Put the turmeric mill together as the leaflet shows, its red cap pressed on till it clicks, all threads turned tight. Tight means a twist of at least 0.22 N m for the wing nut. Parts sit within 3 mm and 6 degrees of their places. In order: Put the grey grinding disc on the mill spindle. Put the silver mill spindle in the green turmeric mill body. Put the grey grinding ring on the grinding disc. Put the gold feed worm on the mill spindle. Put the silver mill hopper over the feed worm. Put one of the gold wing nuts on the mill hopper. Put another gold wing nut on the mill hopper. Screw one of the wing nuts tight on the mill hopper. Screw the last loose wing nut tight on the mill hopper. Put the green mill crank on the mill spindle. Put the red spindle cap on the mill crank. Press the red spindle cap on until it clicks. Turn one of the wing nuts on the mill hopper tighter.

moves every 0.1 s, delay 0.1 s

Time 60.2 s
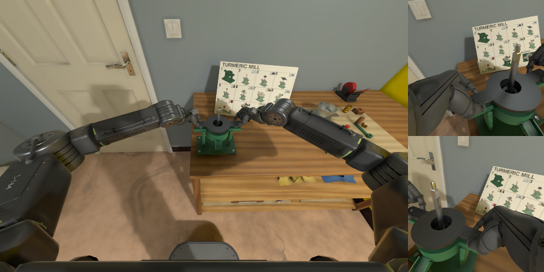C549 R535610364446584500497498600011t513524604i512557605m505538553r492536547l481535542e609575282 L495609362552585504503503400011t513477604i512443605m506462553r491464547l482465543e408573296 E500549

R499504498 L499504498
R500505498 L499504498
R500505498 L500504498
R500504498 L500504498
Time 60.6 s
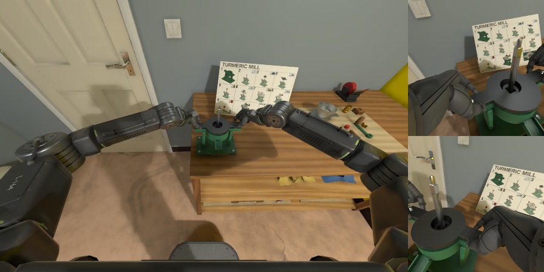C549 R535612363446584500497498600011t513524604i512557605m505538553r492536547l481535542e609576282 L495612362552585504503503400011t513477604i512443605m506462553r491464547l482465543e408574295 E500549

R500503498 L500503498
hold
hold
hold
R499500499t502520493i504476491 L500500498t502479493i504523492
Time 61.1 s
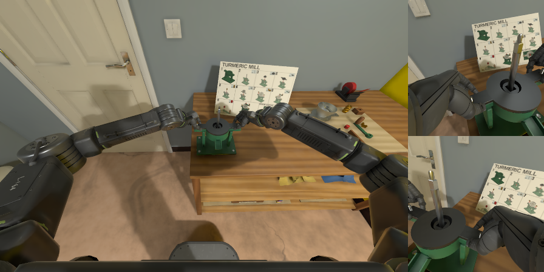C549 R535613364446584500497498600011t513524604i512557605m505538553r492536547l481535542e609576282 L495613362552585504503503400011t513477604i512443605m506462553r491464547l482465543e409575295 E500549

R499499499t499500500i500499500 Lt499500500i500501500
Rt500499500i500501500 L500499498t500501500i500499500
Rt500499500i500502500 Lt500501500i500499500
Rt501499500i500502500 Lt500501500i500499500
R500498499t501498500i500502500 L499498499t500502500i500498500
R504492499t501492500i501507500m500499504r500500502l501498502 L494492499t501509500i501493500m500501503r500500501l500500501
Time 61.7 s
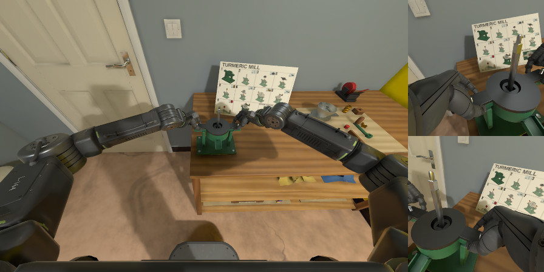C549 R534613364446584500497498600016t512520604i512560606m505538553r492536547l481535542e609576282 L495613363552585504503503400015t512479604i512440606m506462553r491464547l482465543e409575296 E500549

R510484498i500505500m500500505r500499503l501498505 L489484498t501508500i501493500m500502506r500502505l500501504
R516473496500501500500t500495500i501503500m500500505r500498506l500499503e508485497 L482473496t500505500i500496500m500502506r500501504e486484496
R519465492500502501500m500500505l500500502e512481493 L476466492500499499500i500501500m500500506l500501502e481480493
R519458482500506502500m500500504r500500503l500500504 L468462485500496498500r500500502l500500501e473481485
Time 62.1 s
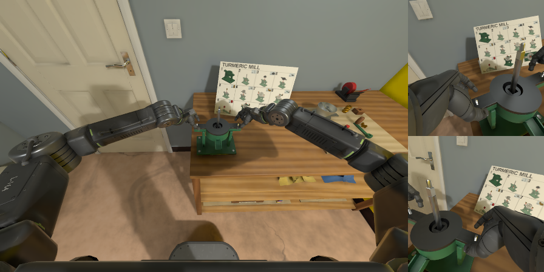C549 R537608364446584500498498600025t513514604i512565606m505537557r492535550l482533546e610574281 L492608362552585504503503400025t513487604i513433606m506464558r491466551l481466546e406572294 E500549

R517454471500511504500m500499504r500500503 L461462478500493496500m500500503l501500501e467483477
R515451463500514505500r500500502 L456462472500491495500
R514450459500515506500 L454462469500490495500r500500502l501500501
R514451458500515506500r500500501 L454462468500489495500l500500501
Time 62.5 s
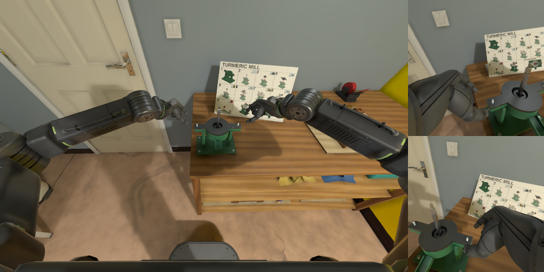C549 R544592356444582507509498600025t513513604i513565606m505536562r492534554l482533550e618566273 L479594356555583509511503401024t513486604i512436606m506464562r491466553l482466548e394565286 E500549

R514453459500515506500 L454462469500489495500r500500502l500500501
R512457463500514505500 L454462469499489495500l500500501
R510465469500512504500 L455463470499490495500
R506478480500507503500 L460467472499491496500
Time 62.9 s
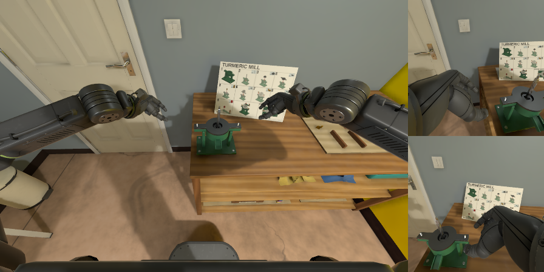C549 R549575342440578518528499596025t513513604i513565606m505536562r492534555l482533550e625559262 L463580346558579517524502403024t513486604i512436606m506464562r491466555l482467549e381559271 E500549

R503490490 L467473477500492496500l501500501
L479483486
hold
Ll500501501
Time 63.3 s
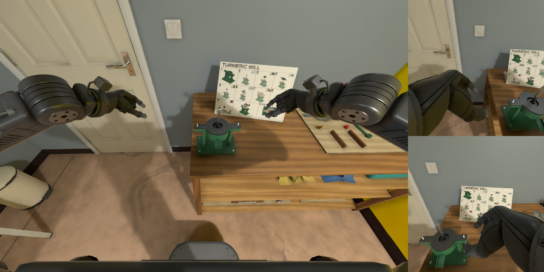C549 R551570338440577522534500594025t513513604i513565606m505536562r492534555l482533550e626556259 L451570338560577523534501406024t513486604i512436606m506464562r491466555l482467550e375554258 E500549

hold
L500500498
hold
hold
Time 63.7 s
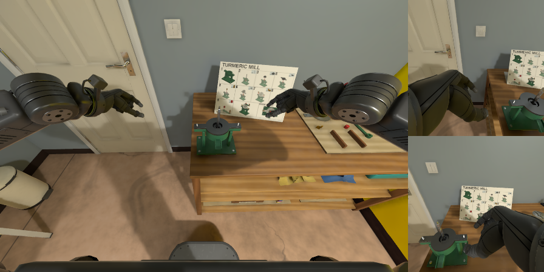C549 R551570338439577522534500594025t513513604i513565606m505536562r492534555l482533550e626556258 L450570337560576522534500406024t513486604i512436606m506464562r491466555l482468550e375554257 E500549

hold
R501500499
hold
hold
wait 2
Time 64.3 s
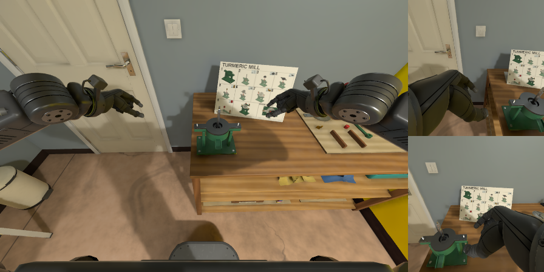C549 R551570338439577522533500594025t513513604i513565606m505536562r492534555l482533550e626556258 L450570337560577522534500406024t513486604i512436606m506464562r491466555l482468551e375554257 E500549

B501497499
B503491498
B505484498
B508477497
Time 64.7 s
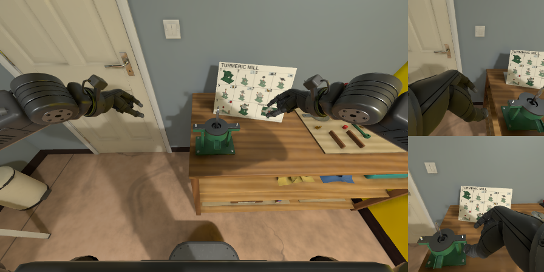C549 R551569338440577522534499594025t513513604i513565606m505536562r492534555l482533550e627556258 L451570337561576522534500406024t513486604i512436606m506464562r491466555l482468551e375554257 E500549

B510471495
B512465494
B513459493
B515454492
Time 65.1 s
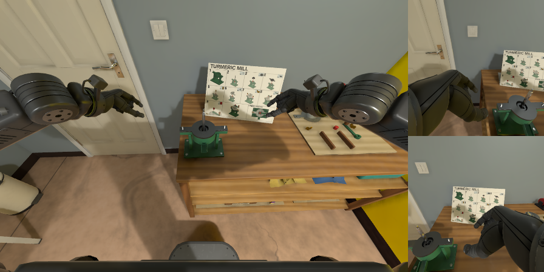C549 R551570338440577522534500594025t513513604i513565606m505536562r492534555l482533550e624556258 L450570337560576522534500406024t513486604i512436606m506464562r491466555l482468551e373554256 E500549

R501500498 B516450491
B518446491
B519441490
B520438490
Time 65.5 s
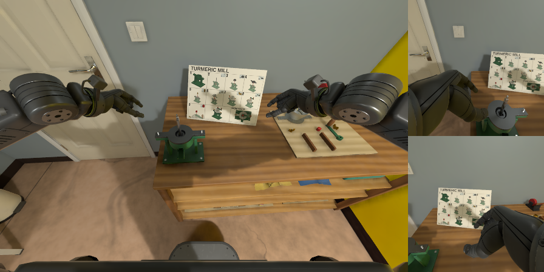C549 R551569338440577522534499594025t513513604i513565606m505536562r492534555l482533550e624556257 L451570337561576522534500406024t513486604i512436606m506464562r491466555l482468551e372554255 E500549

B521435489
B522433488
B522432488
B522432489
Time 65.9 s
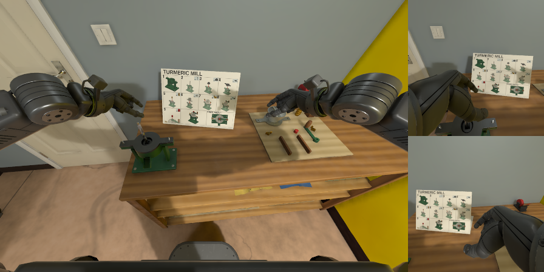C549 R551570338439577522534500594025t513513604i513565606m505536562r492534555l482533550e623556257 L450570337560577522534500406024t513486604i512436606m506464562r491466555l482468551e371554255 E500549

B522431489
B522431488
B522433488
B521435489
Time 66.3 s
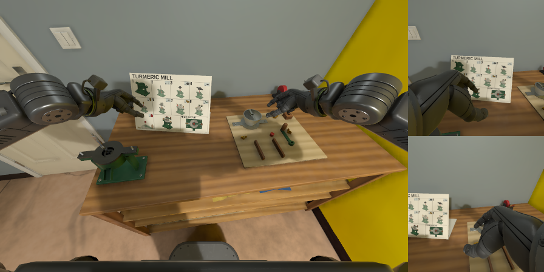C549 R551570338439577522533500594025t513513604i513565606m505536562r492534555l482533550e622556257 L450570337560577522534500406024t513486604i512436606m506464562r491466555l482468551e371554255 E500549

B520437490
B519440490
B519444490
B517448491
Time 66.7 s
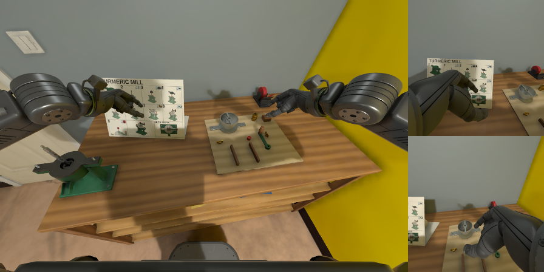C549 R551570338439576522533500594025t513513604i513565606m505536562r492534555l482533550e623556257 L450570337560577522534500406024t513486604i512436606m506464562r491466555l482468551e371554255 E500549

B516452492
B514457493
B512463494
B510469495
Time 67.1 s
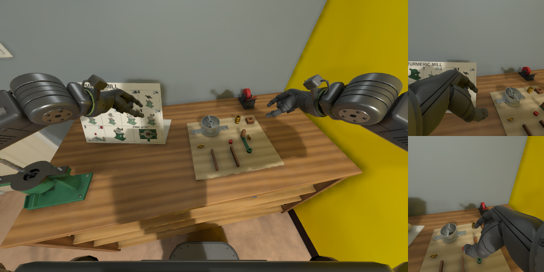C549 R551570338439576522533500594025t513513604i513565606m505536562r492534555l482533550e624556257 L450570337560577522534500406024t513486604i512436606m506464562r491466555l482468551e372554255 E500549

B508476496
B506482497
B504488498
B502494499
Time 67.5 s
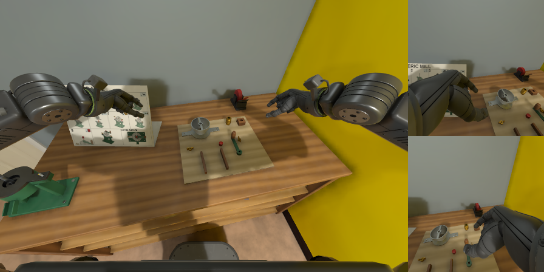C549 R551570338439576522533500594025t513513604i513565606m505536562r492534555l482533550e625556258 L450570337560577522534500406024t513486604i512436606m506464562r491466555l482468551e374554256 E500549

hold
hold
hold
hold
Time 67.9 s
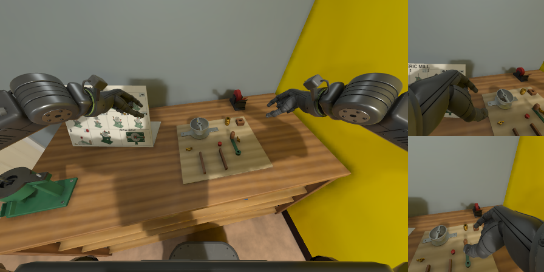C549 R551570338439577522533500594025t513513604i513565606m505536562r492534555l482533550e627556258 L450570337560576522534500406024t513486604i512436606m506464562r491466555l482468551e375554257 E500549

hold
R498509508500502500500t500497500i500503499
R495519518499505499500
R493530530499508498500i500503500
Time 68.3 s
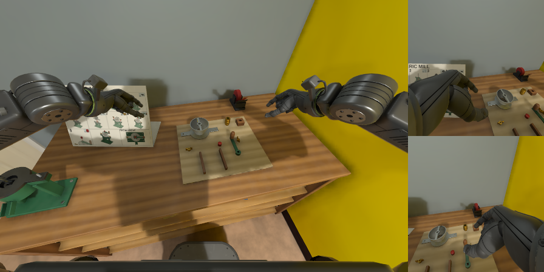C549 R551571340440577522535500594026t513512604i513566605m505536562r492534555l482533550e626557259 L450570337560577522534500406024t513486604i512436606m506464562r491466555l482468551e375554257 E500549

R493536537499510498500
R493540540499511498500t500499500
R492542541499512498500
R491542542499512497500
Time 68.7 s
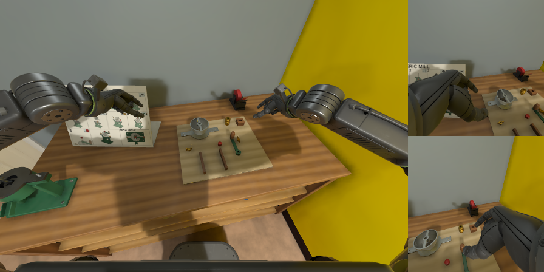C549 R548584353444578528545501589029t513511604i513569605m505536562r492534555l482533550e621564270 L450570337560577522534500406024t513486604i512436606m506464562r491466555l482468551e375554257 E500549

R491542542499512497500
R492542542499512497500e467521534
R492543542499512498500e464520533
R492542542499512498500e461519532
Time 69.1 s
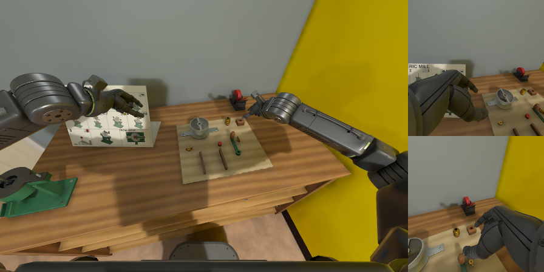C549 R545599369451581533557501582029t513510604i513568605m505536562r492534555l482533550e611572282 L450570337560577522534500406024t513486604i512436606m506464562r491466555l482468551e375554257 E500549

R492542542499512497500e458520530
R492541542499512497500e455518529
R492540539499512497500e453516527
R493534534499510498500
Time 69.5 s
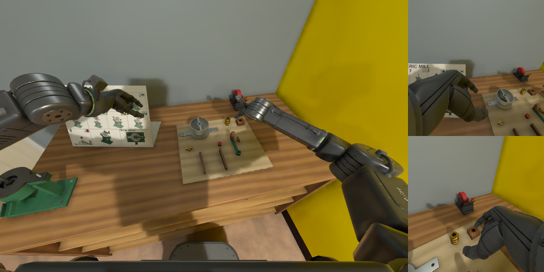C549 R542615385459583538568501573029t513510604i513568605m505536562r492534555l482533550e597579292 L450570337560577522534500406024t513486604i512436606m506464562r491466555l482468551e375554256 E500549

R495526526500508498500
R498516515
hold
hold
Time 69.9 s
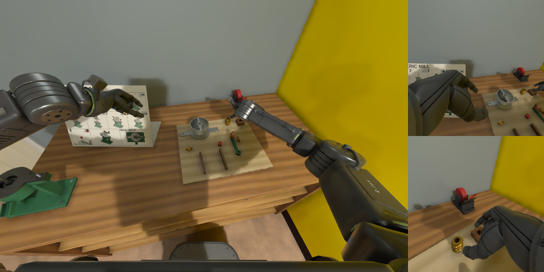C549 R541623394464584540574500567029t513510604i513568605m505536562r492534555l482533550e585582298 L450570337560577522534500406024t513486604i512436606m506464562r491466555l482468551e375554256 E500549

hold
hold
R495511504
R491522508500501501500
R488528511
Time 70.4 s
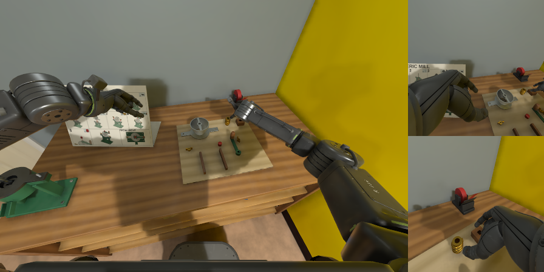C549 R540624394464584541574500567029t513510604i513568605m505536562r492534555l482533550e584583298 L450570337560576522534500406024t513486604i512436606m506464562r491466555l482468551e375554256 E500549

R489526510
R490523509500500500500
R491520507
R494514505
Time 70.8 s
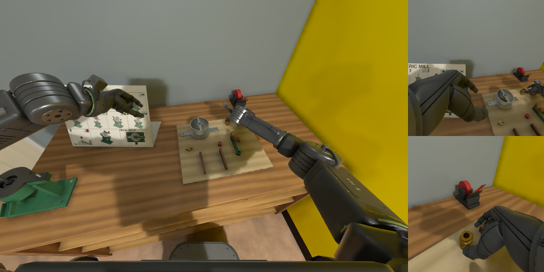C549 R536634399463584541575501566029t513510604i513568605m505536562r492534555l482533550e575586300 L450570337560577522534500406024t513486604i512436606m506464562r491466555l482468551e375554256 E500549

R497508502
hold
hold
hold
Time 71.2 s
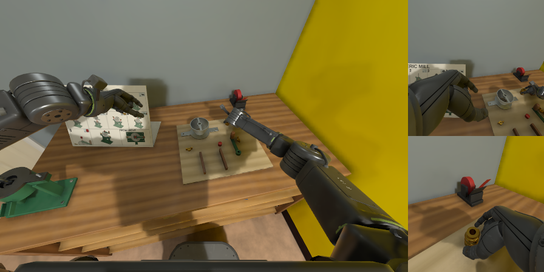C549 R535638400463584541575501566029t513510604i513568605m505536562r492534555l482533550e570587301 L450570337560576522534500406024t513486604i512436606m506464562r491466555l482468551e375554256 E500549

Rt500503500i500497500
Rt500506500i500495500
hold
Ri500495500
Rt500504500i500495500
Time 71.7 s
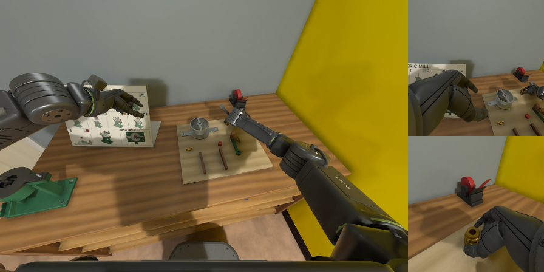C549 R534638400463584541575501566023t513515604i513564605m505536562r492534555l482533550e570587301 L450570337560576522534500406024t513486604i512436606m506464562r491466555l482468551e375554256 E500549

Ri500495500
Rt500504500i500495500
Rt500504500i500495500
Rt500504500i500495500
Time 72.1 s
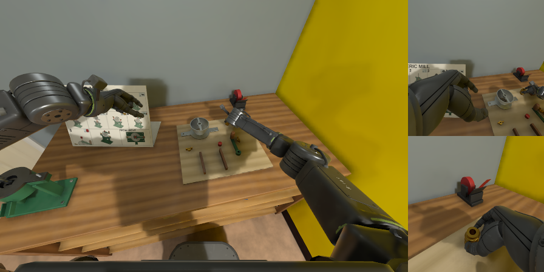C549 R534638400463584541575500566017t513518604i513559606m505536562r492534555l482533550e570587301 L450570337560576522534500406024t513486604i512436606m506464562r491466555l482468551e375554256 E500549

Rt500499500i500499500
Rt501515496i502484495m500500499r500500499l500500499
Rt503531488i505470486m500500497r500500497l501500498
Rt505541479i508462476
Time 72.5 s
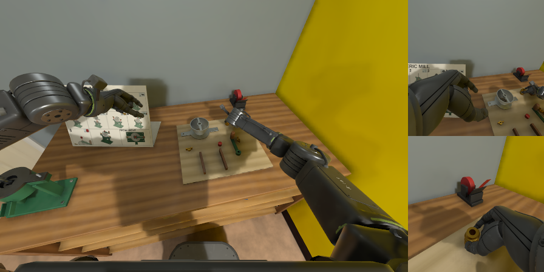C549 R535638400463584541575500566014t513520604i513556606m506536562r492534555l482533550e570587301 L450570337560576522534500406024t513486604i512436606m506464562r491466555l482468551e375554256 E500549

Ri507463478m500500497l501500498
Rt505540479i508462477m500500497r500500498l500500498
Rr500500498
Rm500500497r500500498l500500498
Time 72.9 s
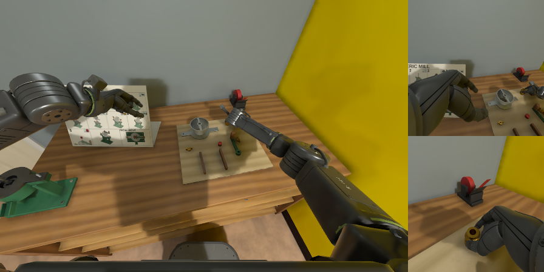C549 R534638400463584541575500566011t513522604i513555605m506536558r492534552l483533547e570587301 L450570337560576522534500406024t513486604i512436606m506464562r491466555l482468551e375554256 E500549

hold
Rt506538480m500500497r500500498l500501498
hold
hold
R501489498m500501499r500501498l500501498
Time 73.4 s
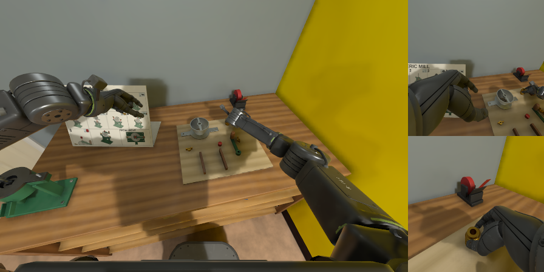C549 R534638400463584541575500566011t512523604i513556605m506536554r492534549l482534544e570587301 L450570337560576522534500406024t513486604i512436606m506464562r491466555l482468551e375554256 E500549

R501478497e505489504
R502469491500498500500
R504466483500497500500
R507461472500494500500m500501499r499501499
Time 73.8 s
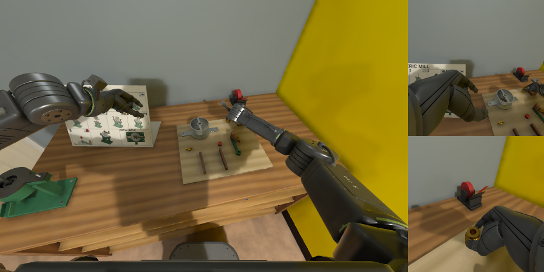C549 R535631399463584540574500567011t512523604i513556605m506537553r492535547l482535543e574585301 L450570337560576522534500406024t513486604i512436606m506464562r491466555l482468551e375554256 E500549

R509458464500492500500
R511455459500490500500
R511454457500489500500e543482482
R511453456500489500500
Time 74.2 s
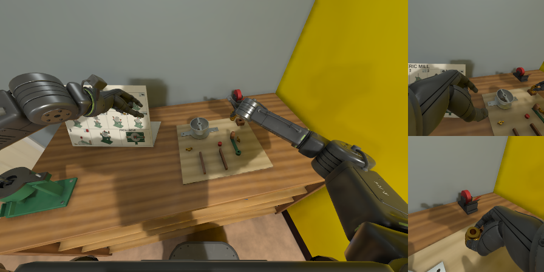C549 R538616387460584537568500574012t512523604i513556605m506538552r491536547l482535543e589581296 L450570337560576522534500406024t513486604i512436606m506464562r491466555l482468551e375554256 E500549

R511453456499489500500
R511453456499489500500
R511453456499489500500
R510453456500489500500
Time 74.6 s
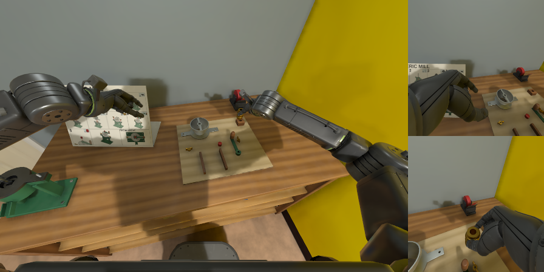C549 R542599372456584532557500582012t512523604i513556605m506538552r491536547l482535543e603574289 L450570337560576522534500406024t513486604i512436606m506464562r491466555l482468551e375554256 E500549

R510453456500489500500e526477478
R510453456500489500500e526475476
R511453456499490500500e523473476
R511453456499490500500e522470474
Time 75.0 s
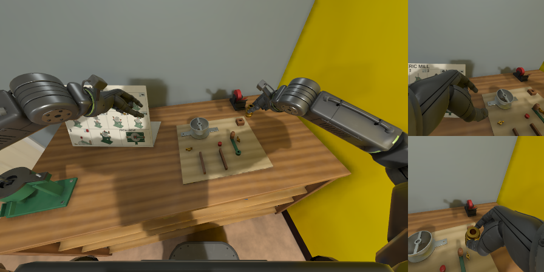C549 R545583356452584526547499588012t512523604i513556605m506538552r491536547l482535543e614566280 L450570337560576522534500406024t513486604i512436606m506464562r491466555l482468551e375554256 E500549

R510454457499490500500e518472475
R509459462500490500500e515477476
R507466468500492500500e510484482
R504478480
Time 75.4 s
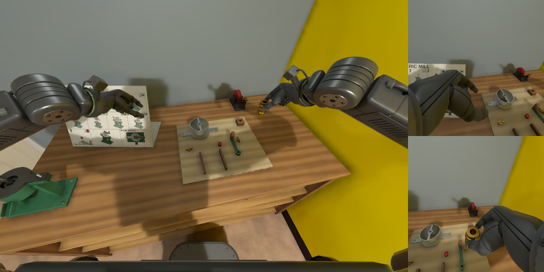C549 R549568342450584520536499593012t512523604i513556605m506538552r491536547l482535543e621557270 L450570337560576522534500406024t513486604i512436606m506464562r491466555l482468551e375554257 E500549

R502490490499497501500
hold
hold
hold
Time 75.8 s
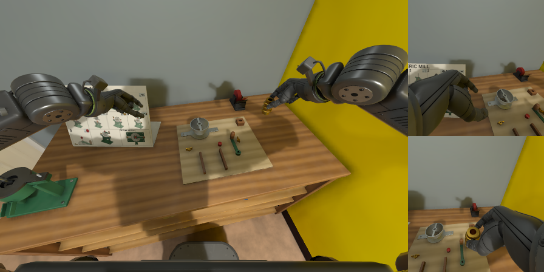C549 R549564339448584518533500594012t512523604i513556605m506538552r491536547l482535543e623554267 L450570337560577522534500406024t513486604i512436606m506464562r491466555l482468551e375554257 E500549

R500499498 B500501500
B499507496
B497515491
B496518490
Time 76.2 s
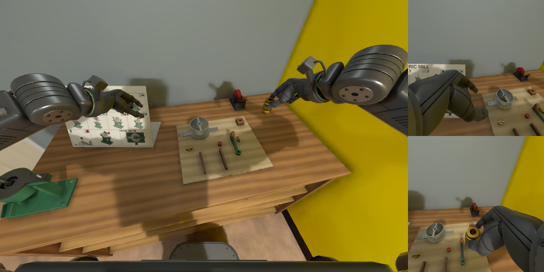C549 R549564339448584517533501594012t512523604i513556605m506538552r491536547l482535543e623554267 L450570337560577522534500406024t513486604i512436606m506464562r491466555l482468551e374554256 E500549

B498512495
hold
hold
hold
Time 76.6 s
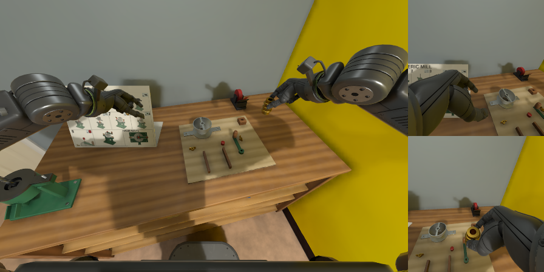C549 R550564339449584518533500594012t512523604i513556605m506538552r491536547l482535543e624554267 L451570337561576522534500406024t513486604i512436606m506464562r491466555l482468551e376554257 E500549

hold
hold
hold
hold
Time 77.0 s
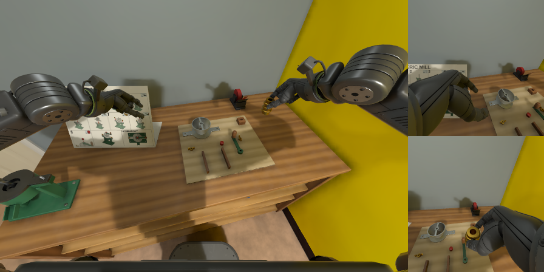C549 R549564339448584518533500594012t512523604i513556605m506538552r491536547l482535543e623554267 L450570337560576522534500406024t513486604i512436606m506464562r491466555l482468551e375554257 E500549

hold
hold
hold
Rt507538480r500501500 L508507505499495501500t500501500i500498500
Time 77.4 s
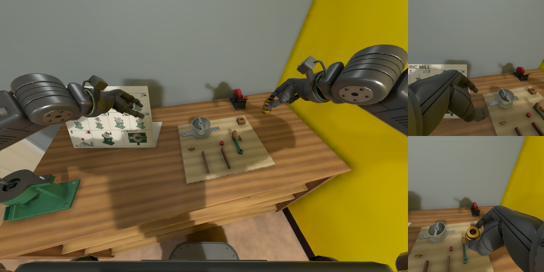C549 R549564339448584518533500594012t512523604i513556605m506538552r491536547l482535543e623554267 L450570337560577522534500406024t513486604i512436606m506464562r491466555l482468551e375554257 E500549

L517515513498490502500
L526524522496485504500
L531530527495482505500t500501500e533512561
L535533529495480505500e540503563
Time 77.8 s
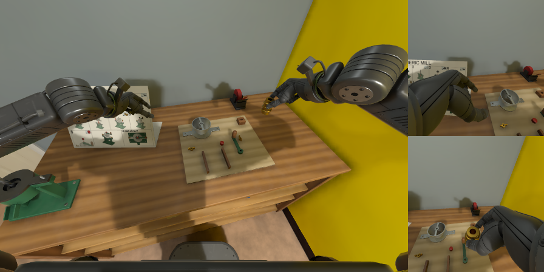C549 R549564339448584518533500594012t513523604i513556605m506538552r491536547l482535543e623554267 L456576343555579527546498411025t512487604i512434606m506464562r491466555l482468551e379557266 E500549

L536534530495479505500e547487562
Re500501503 L537533530495479505500e554468559
L536534530495479506500e561457554
L534533531496479506500e569457548
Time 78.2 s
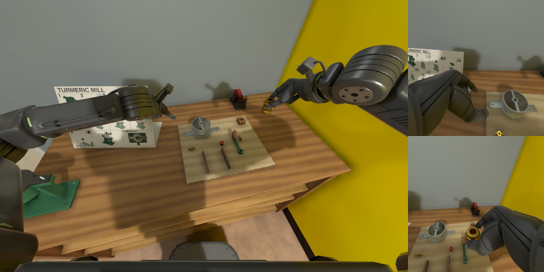C549 R549564339448584518533500594012t513523604i513556605m506538552r491536547l482535543e623554266 L469589354543584533566495425026t512488604i512434606m506464562r491466555l482468551e394554288 E500549

L533532532496479507500e577466542
L533532532496479506500e583480536
L534533531495478506500e586494529
L534533531495479505500e588506522
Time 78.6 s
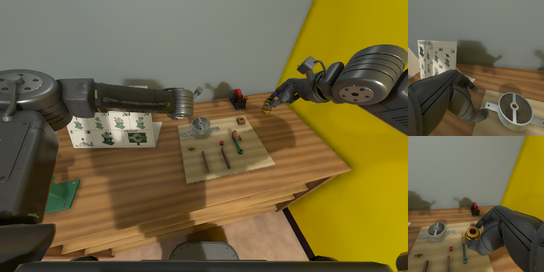C549 R549564339448584518533500594012t513523604i513556605m506538552r491536547l482535543e623554266 L481601366528589537583497445026t512488604i512434606m506464562r491466555l482468551e419541304 E500549

L533531529495480505500e586517514
L529527525496483504500e577522506
L523521519498486503500e565523500
L514512511
